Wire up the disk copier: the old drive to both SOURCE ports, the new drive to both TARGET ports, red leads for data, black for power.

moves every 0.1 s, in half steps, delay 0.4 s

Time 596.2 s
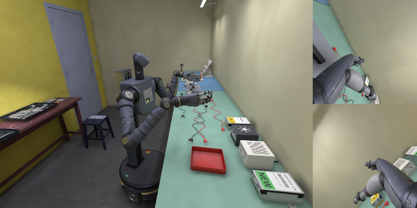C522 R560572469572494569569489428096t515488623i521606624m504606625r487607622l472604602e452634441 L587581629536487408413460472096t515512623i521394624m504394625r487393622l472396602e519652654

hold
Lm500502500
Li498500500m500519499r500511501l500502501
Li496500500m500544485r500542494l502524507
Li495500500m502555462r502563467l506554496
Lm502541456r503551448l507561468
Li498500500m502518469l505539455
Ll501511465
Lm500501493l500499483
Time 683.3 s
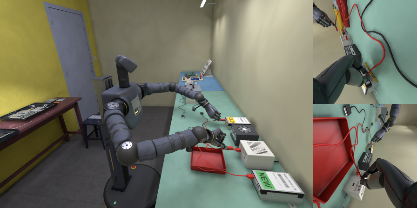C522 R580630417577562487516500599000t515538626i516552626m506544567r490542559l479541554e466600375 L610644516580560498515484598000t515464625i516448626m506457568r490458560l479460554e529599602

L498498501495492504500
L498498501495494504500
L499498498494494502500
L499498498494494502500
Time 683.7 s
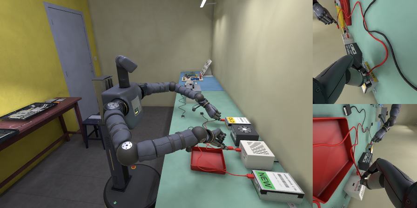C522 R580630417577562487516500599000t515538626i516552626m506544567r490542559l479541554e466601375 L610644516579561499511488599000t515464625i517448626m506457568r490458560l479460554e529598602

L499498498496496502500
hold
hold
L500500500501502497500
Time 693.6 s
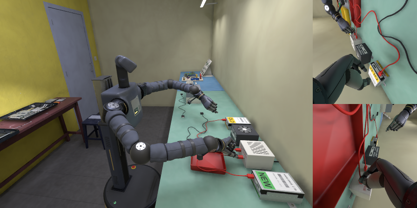C522 R595642415578560483521500598000t519540625i518551626m506544565r490542559l478541553e478608383 L602625517582557501508487599010t515471624i515435626m506457574r490460566l479461560e525593607

R513500490499496498500
R515500489499494498500
R515500489m500500499r500501499l500500499
R513500490499498498500
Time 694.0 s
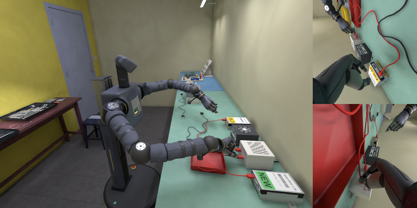C522 R595642415578560484520500598000t519540625i517551625m506545564r490543557l478542552e478608383 L602625517582557501508487599010t515471624i515435626m506457574r490460566l479461560e525593607

hold
hold
hold
R518502490
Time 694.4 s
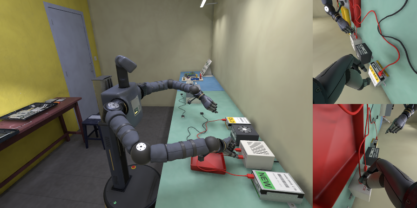C522 R595642414579560487516501599000t520540625i517551626m506545563r490543556l478542551e478609384 L602625517582557501508487599010t515471624i515435626m506457574r490460566l479461560e525593607

R519502490
R523502488
R525502487
R526504489500500496500
R528504488
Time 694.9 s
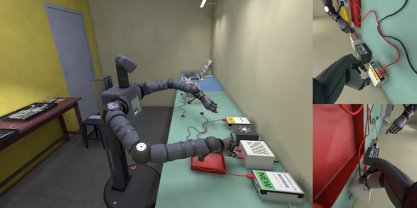C522 R595642414579560487515501599000t520540625i517551626m506545563r490543556l478542551e479609384 L602625517582557501508487599010t515471624i515435626m506457574r490460566l479461560e525593607

hold
hold
hold
hold
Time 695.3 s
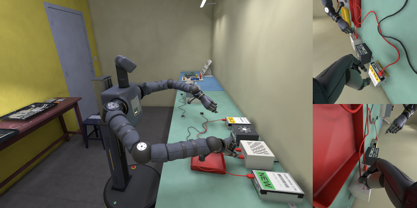C522 R596642414579560488515501599000t520540625i517551626m506545563r490543556l478542551e479609385 L602625517582557501508487599010t515471624i515435626m506457574r490460566l479461560e525593607

R514502492499502498500
R508500494
R506500498500500500500t496506498i501494498m500499502r500499501l501500501
R500498500t495496499i499505500m500499507r500499504l501498505e498492496
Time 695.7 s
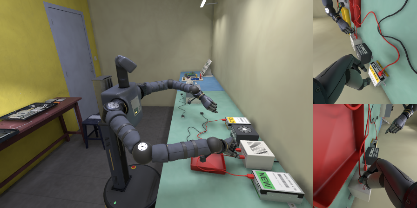C522 R596642414579560488514500599000t520541625i517552626m506545563r490543556l478542551e480610385 L602625517582557501508487599010t515471624i515435626m506457574r490460566l479461560e525593607

Rt495489499i498514500r500496507
Rt495488499i497518501m500500506r500498508l501498506
R500500500t497488500i498516498m500500505r500499505
R498500501t499495500i499510498m500500502r500500502l500500503
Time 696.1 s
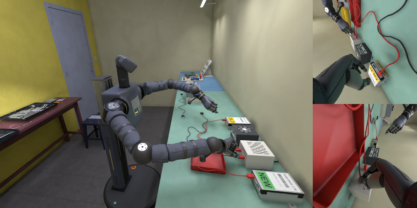C522 R596642414579560488514501599000t520540625i517551625m506544564r490543557l478541552e479609384 L602626517582558501508487599010t515471624i515435626m506457574r490460566l479461560e525593607

R494494501t500499500i500500499m500500502r500500502
R491486499t500501500i500498501r500500501l500500501
R489474500i500497501
R488464503t500504500i500499500
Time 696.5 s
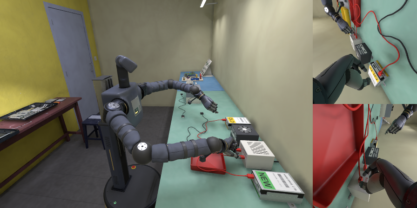C522 R596642414579560488514501599012t515528624i515567625m507544573r490540565l479539558e479608384 L603626517582558501508487599010t515471624i515435626m506457574r490460566l479461560e525593607

R493460503i500496500
R496464502t500504500i500496500
R500470500t500503500
R500478500t500503500i500495500
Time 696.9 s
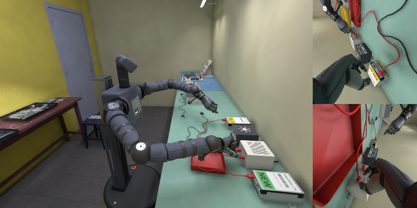C522 R594638414579560488515501599011t515528624i515566625m507544574r490540566l478539560e477606382 L603626517582558501508487599010t515471624i515435626m506457574r490460566l479461560e525593607

R500488500t500503500
Rt500503500i500495500
Rt500504500i501495500
Ri501495500
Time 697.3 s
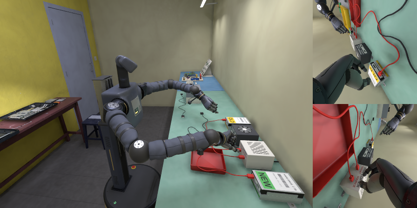C522 R593631414579560488515501599005t515533624i515562625m507544574r490540566l478539560e477604381 L603626517582558501508487599010t515471624i515435626m506457574r490460566l479461560e525593607

Rt500504500i501495500
Rt500504500i500495500 B499500500
Rt500504500 B492500500
B478500500
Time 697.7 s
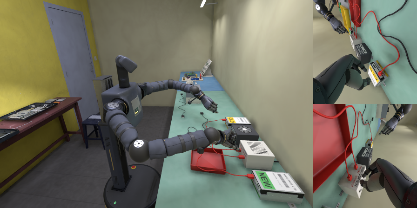C522 R593630414579560488515501599000t515537624i516556626m507544574r490540566l478539560e477603381 L603626517582558501508487599010t515471624i515435626m506457574r490460566l479461560e525593607

Rt500505498i501494498r500500499l501500499 B463500499
Ri501493498m500500497r500500497l501500497 B452500499
B445500499
Rt501505499m500500497r500500497 B443500499
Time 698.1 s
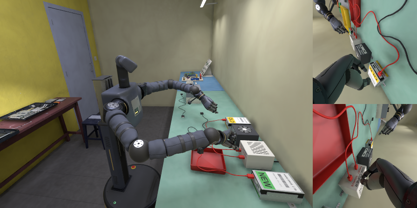C522 R592631415579560488515501599000t515540625i516553626m507544574r490540566l478539560e473603382 L601627517581558501508487599010t515471624i515435626m506457574r490460566l479461560e521593608

Rm500500497r500501498l500501498 B447500498
Rr500501498 B456500499
B468500499
Ri501496498 B483500500
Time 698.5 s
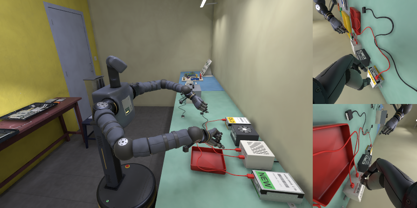C522 R570629420579560488515501599000t515540624i517551625m507544571r490540563l479539557e451603388 L579625523582557501508487599010t515471624i515435626m506457574r490460566l479461560e500593614

hold
Rt500504498i500498499
Rt500503499i500502500m500500502r500500502l500500502
Rm500500503r500500503l500499503
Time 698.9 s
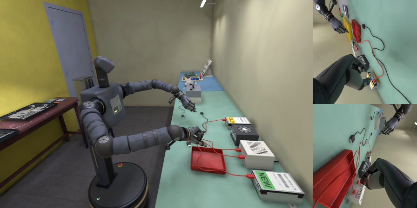C522 R552629424579559487515501599000t515540625i517551625m507544569r490541561l479540555e436603391 L562625526582557500509487599010t515471624i515435626m506457574r490460566l479461560e486593617

Rt500505499i500501500m500500504
Rt500504499r500500502
Ri500501500
Rt500503499l501500501
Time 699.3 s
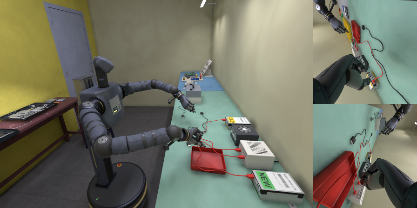C522 R554630424579560488515501599000t515538625i517550625m507544570r490541562l478540556e436603391 L563626526582558501509487599010t515471624i515435626m506457574r490460566l479461560e486593617

Ri500502500m500500501r500500501
hold
Ri500501500
hold
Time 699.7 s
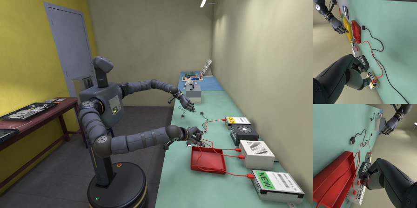C522 R553630424579560488515501599000t515539625i517550625m507544573r490541565l478539558e436603391 L563626526582558501508487599010t515471624i515435626m506457574r490460566l479461560e486593617

hold
hold
hold
hold
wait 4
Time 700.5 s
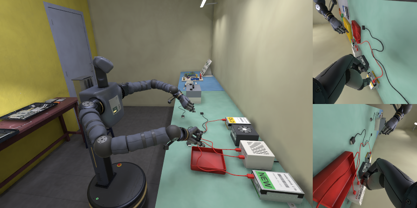C522 R553630424579560488515501599000t515538625i517550625m507544574r490541565l479539559e436603391 L563626526582558501508487599010t515471624i515435626m506457574r490460566l479461560e486593617

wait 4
R499502507500506500500i500502500 L505502507498492501500t500501500i500499500
R496502517501514502500t500501499i499504501 L510504513498482501500t500504500i500496500
R493504525501522502500t500493500i499512502 L514508518498474501500
R492504532501528502500t500486499i498520501 L520508522496468500500
R489506535503530501500t500486500i498519500m500500501 L524508527494464501500
R490504537503530503500i499511498 L523508529496464500500
R490506539503532503500 L523508527496464500500
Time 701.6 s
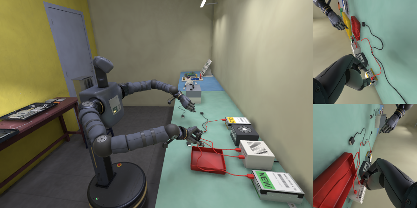C522 R552631427577561480525500597000t515537624i517552626m507544574r490541565l479539559e436601390 L565627529581558509497488599015t515474624i516432626m506457574r490460566l479461560e486595616

R492506538503534501500 L524510525496464500500
R492506538503534501500 L524510527496462500500
R493504535503532501500t500501500e527518523 L524510527496462500500
R492504536503532501500 L525508528496464500500
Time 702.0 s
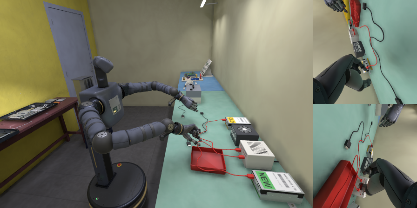C522 R550632433571562467543500590017t514524624i515569626m507544574r490541565l479539559e436597390 L569629535577559526474492596016t515475624i516432626m506457574r490460566l479461560e487597615

R492504536503534501500 L524510527494464502500
R492504538503534503500 L525510528494462502500e514502472
R494506537503532503500 L526510526496464500500e515502470
R493506535503532501500 L526508526496464500500e513504470
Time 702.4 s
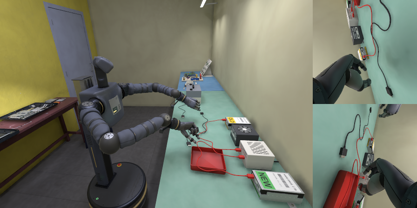C522 R548633440560563452563499577018t515524624i515570625m507544575r490541565l479539559e442602395 L574631541566561544448495585016t515475624i516431626m506457574r490460566l479461560e490600610

R492506536501532502500 L525510528496464502500e515504468
R492504536501532502500 L525508528496464500500
R493506535502532504500 L525508528496464500500
R494508533503530503500 L524510527496464500500
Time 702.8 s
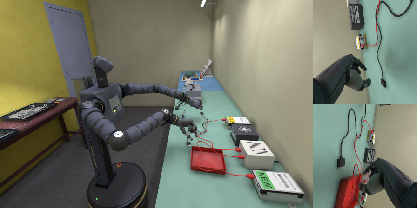C522 R546634448546566440580498559017t515524624i515570625m507544575r490541565l479539559e450605403 L579633548552563557427498568016t515475624i516431626m506457574r490460566l479461560e493601605

R494510531503528501500 L524512525496466502500
R494512527501528502500 L520514522496468502500
R495514524501526502500 L518514521496470500500
R496514521501524502500 L516516517497474499500
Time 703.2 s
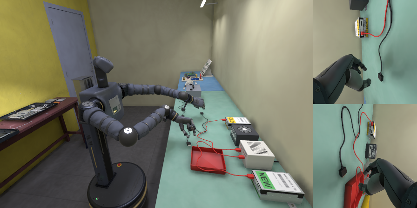C522 R544636455529568432592499538017t515524624i515570625m507544575r490541565l479539559e458607414 L584635555534566567411499546016t515475624i516431626m506457574r490460566l479461560e496602597

R496516517501520502500 L513516516498476501500
R498514512501516502500 L511514511498480501500
R499510509500512500500 L508510508497484499500
R498504505500506500500 L504504505
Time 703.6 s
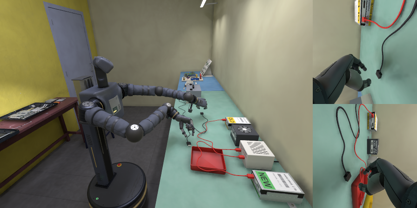C522 R542638461514569429598499519017t515524624i515570625m507544575r490541565l479539559e464609425 L588639560517568571403500523016t515475624i516431626m506457574r490460566l479461560e498603588

R499502503500502500500 L501500502
hold
hold
R499518498 L500518500
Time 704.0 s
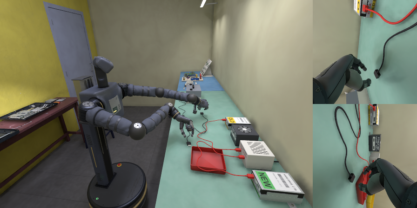C522 R542641463506569428600500508017t515524624i515570625m507544575r490541565l479539559e466610432 L590642562507570571400500510016t515475624i516431626m506457574r490460566l479461560e500604581

R497534499e497508499 L501536502
R498542501e496514500 L501542502
R500538500502500499500 L500536500
R498532501 L497532499
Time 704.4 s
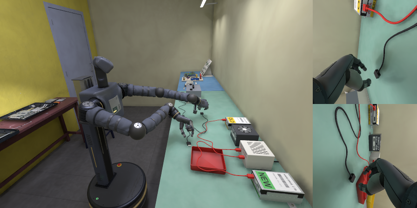C522 R542642464505569428600500507017t515524624i515570625m507544575r490541565l479539559e467611432 L590642562507570571400500510016t515475624i516431626m506457574r490460566l479461560e500604581

R500522500 L499522498
R500512500 L500512500
hold
hold
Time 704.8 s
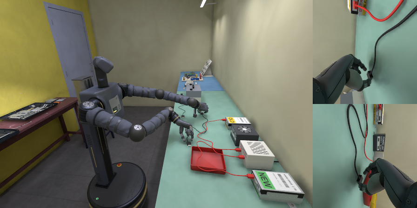C522 R541651463505570428600500507017t515524624i515570625m507544575r490541565l479539559e465615432 L590651562507570571400500510016t515475624i516431626m506457574r490460566l479461560e499608580

Rt500504500i499497500 L498500501501498502500t500496500i500505500
Rt500505500 Lt500495500i500506500
Ri500496500 L500500500500500500500t500495500i500506500
Rt500505500i500496500 Lt501500500i500503499
Ri500495500 Lt501487496i502514495m500500499r500500499l500500499
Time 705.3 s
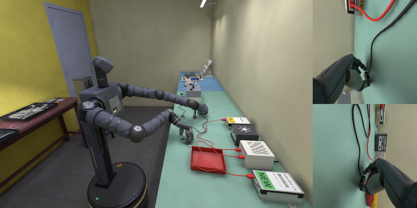C522 R541652463505570428600500507017t515524624i515570625m507544575r490541565l479539559e465615433 L590653562507570571400500510016t515475624i515431626m506457574r490460566l479461560e499609579

Rt501506498i501494498m500500499 Lt502478493i504522492m500500497r500500497l501500497
Rt502515495i503485495m500500497r500500498l500500498 Lt501483495i502517494
Rt503521492i504479492r500500497 Lt501493498i501507498m500500497r500500497
Rt502521492i503480492m500500497l501500497 Lt500499500i500501500m500500497r500500497l500500498
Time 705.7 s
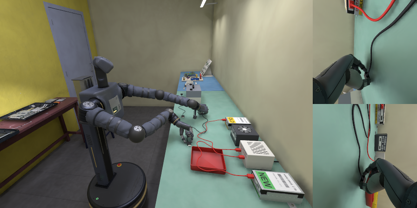C522 R541652463505570428600500507011t515529625i515567626m507544575r490541565l479539559e465615432 L590652562507570572400500509012t515472625i515435626m506457574r490460566l479461560e499609579

Rt501513495i502487495m500500497r500500497 Lt500501501i500499501m500500497l500500498
Rt500505499i501495499m500500497r500500497l501501498 Lm500500497r499499498l500499498
Rt500501500i500499500m500500497l500500498 Lt500499500i500501500m500500499
Rt499498501i499501501m500500497r500501497l500500498 Lr500499500
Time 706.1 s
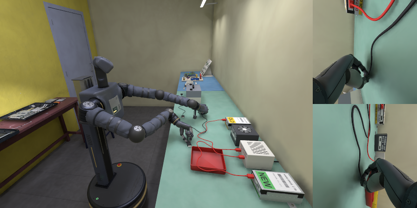C522 R541652463505570428600500507000t516540621i517554622m507544572r490541564l479539558e465615432 L590653562507570572400500509000t516462622i517447622m506456571r490460563l479461557e499609579

Rt500499501i500500501r499501499l499501499 Lm500500501l500500501
Rm499500500l500501500 Lt500498500r500500501
Rt500502500i500498500
Rt500504499i500496499 Li500502500
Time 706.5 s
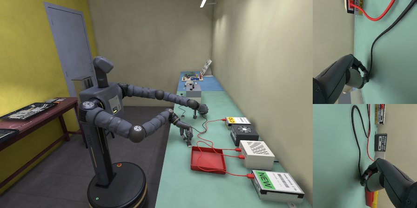C522 R541652463505570428600500507000t516541622i517554623m507544568r490541560l479539555e465615432 L590653562507570572400500509000t516463623i517446623m506456568r490459560l479460555e499609579

Li500501500
Rt500498500i500502500m500500502r500500502l500500502 Lt500503500i499497501m500500502r500500502l501500501
Rt500489501i499511501m500500505r500501503l500500503 Lt500509501i499489501m500501503r500500503l500500502
Rt500485502i499515502m500500505r500500504l500500503 Lt499512501i498486501m500501504r500499503
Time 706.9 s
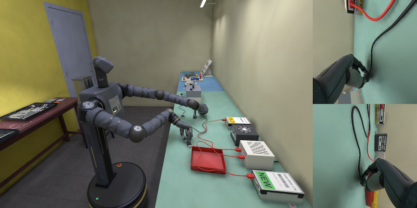C522 R541652463505570428600500507000t515540623i517554624m506544567r490541560l479540554e465615432 L590652562507570572400500509000t516463623i517446623m506456569r490459561l478460556e499609579

Rt500487502m500499504r500500502 Lr500500502l500500502
Rm500500502r500500502l500500502 Li499494501m500500502r500500502
Ri499502500r500500502 Lt500502500m500499502
Rm500500501 Lr500501501l500501501
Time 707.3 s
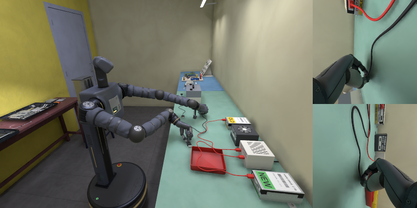C522 R541652463505570428600500507000t515538623i516556624m506544570r490542561l478540556e465615432 L590653562507570572400500509001t515465623i516443624m506457571r490459563l479460557e499609579

Rr500499501l501499501 Lr500501501
hold
hold
Ll501500500
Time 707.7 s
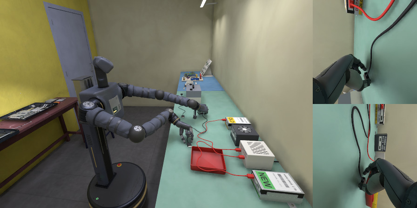C522 R541652463505570428600500507016t515525625i515568626m506543574r490541566l479539559e465615432 L590653562507570572400500509016t515475624i515431626m507456575r490460566l479461559e499609579

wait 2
R500496500 L499494498
R501482502 L499482498
R499468503 L499470498
R499458503 L499460498e506476504
R499458503 L498456496
R499466503 L498464496
R499476503 L501476497
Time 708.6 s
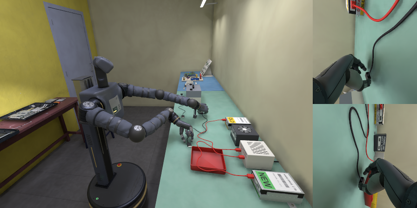C522 R541649464505570428600500507016t515525625i515568626m506543574r490541566l479539559e466614432 L590649562506570572400500509016t515475624i515431626m507456575r490460566l479461559e499608579

R500488500 L500488500
hold
hold
R501516491 L501518506
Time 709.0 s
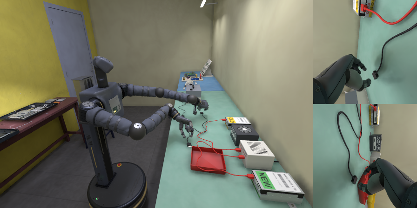C522 R541642464505570428600500507016t515525625i515568626m506543574r490541566l479539559e466611432 L590642561507570571400500509016t515475624i515431626m507456575r490460566l479461559e500604580

R500534485 L501536513500502500500
R499544483 L501542513
R499540487498498501500 L501538508
R499532492e496508495 L500532504
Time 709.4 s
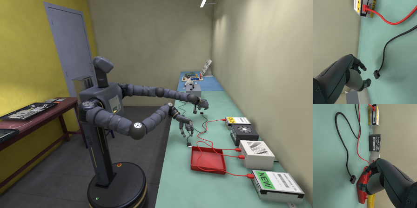C522 R541641464505570428600500507016t515525625i515568626m506543574r490541566l479539559e467610432 L590641562507570571400500509016t515475624i515431626m507456575r490460566l479461559e500604580

R499524498 L501524502
R500512500 L501512502
hold
hold
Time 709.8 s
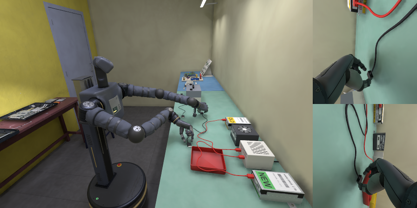C522 R541650461505569428600501508016t515525625i515568626m506543574r490541566l479539559e465614430 L590650564507570572401500510016t515475624i515431626m507456575r490460566l479461559e499607581

Rt500506500i500495500 Lt500497501i500506500
Ri500494500 Lt500496501
Rt499506500i500494500 Lt500495500i500507500
Rt500506498i501494498 Lt500497499i500503499
Rt502518494i503482494m500500497r500500498l500500498 Lt502484495i503516495m500500498r500499499l500500499
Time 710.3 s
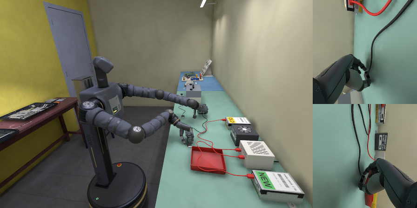C522 R541653461505569428600500508016t515525625i515568626m506543574r490541566l479539559e464615430 L590653564507570571401500510016t515475624i515431626m507456575r490460566l479461559e499609581

Rt503530488i505470487r500500497 Lt503471489i505529488m500500497r500500497l500500497
Rt504532485i506470485m500500497l501500497 Lt504462483i507536482
Rt503522489i504479489m500500497r500500497 L499502498i506536481m500500497r500500497
Rt502513495i502486494m500500497r500500497l501501498 Lm500500497r500500497l501499498
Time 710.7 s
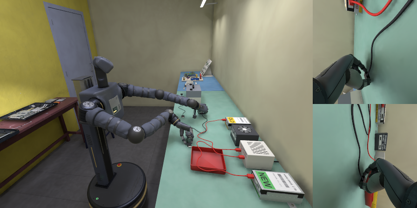C522 R541652461506569428600500508009t515529625i515564626m506543574r490541566l479539559e464615430 L590652564507570571401500510012t515473625i515435626m507456575r490460566l479461559e499609581

Rt502505499i501493498m500500497l501500498 Li505530483m500500497r500500497l501499498
Rm500500497r500500497l500500498 Lm500500497r500500497l501499498
Rt500496504i496504503m500500506r500500505l500499504 Lm500500497r500500497l500500498
Ri499502502
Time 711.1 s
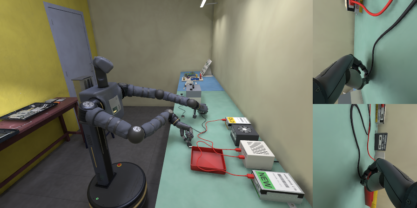C522 R541652461506569428600500508000t514545620i517551622m506543571r490541562l479539557e464615430 L590652564507570571401500510002t512467623i517443624m507456571r490460563l479461557e499609581

Rt501499502i500499501 Lm500500497r500499497l500500498
Rt502497501i500499500r500500502
Rt502484501i499511500 Lm500500497l500499498
Rt502478500i498514500
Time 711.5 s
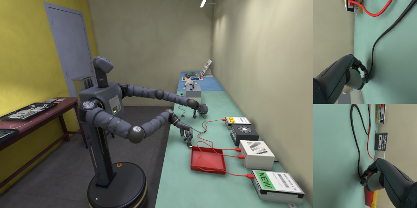C522 R541652461506569428600500508000t514543622i517553624m506543569r490540561l479539555e464615430 L590653564507570571401500510002t512466623i517443624m507456568r490460560l479460554e499609581

Rt502478499i499513500 Lm500499498r499499499l500499499
Rt500492500
Rt500501500
Rt499505501 Lr500498500
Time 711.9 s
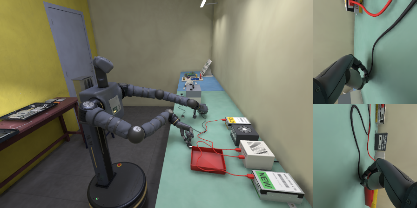C522 R541652461506569428600500508002t515534625i516559626m506543575r490540566l479539559e464615430 L590653564507570571401500510002t512466623i517443624m507456564r491459557l479459551e499609581

hold
hold
hold
R500498500
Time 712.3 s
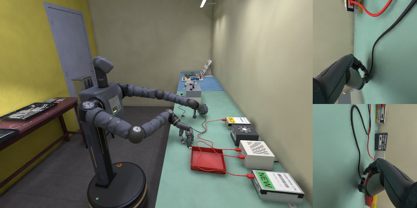C522 R541652461505569428600500508020t516521624i515569626m506544575r490540566l479539559e464615430 L590653564507570571401500510002t512466623i517443624m507455563r490458556l478459551e499609581

R500488500
R501474502
R499462503
R499458503
R501462502
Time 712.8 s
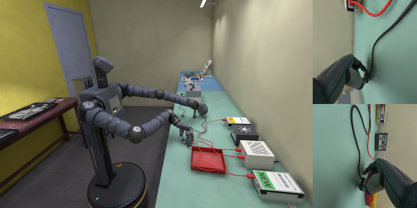C522 R541652461506569428600500508017t515524625i515569626m506544575r490540566l479539559e464615430 L590653564507570571401500510002t512466623i517443624m507455563r490457556l478458551e499609581

R501470502
R499484503
hold
R500500500
